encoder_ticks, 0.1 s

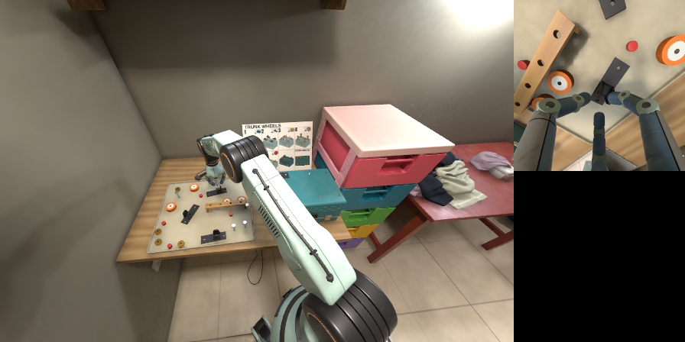R joints 3 57 55 0 60 16, 645 -39 81, -1 0 -100, 94 -33 -1, 30, tips 0 -23 146, 20 12 147, -20 11 147. Torso joints 282. Base. Camera 38 160 757, 58 -44 -69, -60 -80 0
2085,2699,2679,2052,2736,2231,30,0,-23,146,20,12,147,-20,11,147,282,0,0,2048

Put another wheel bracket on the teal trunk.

2085,2703,2676,2051,2736,2225,31,0,-23,146,21,11,147,-20,12,147,282,0,0,2048
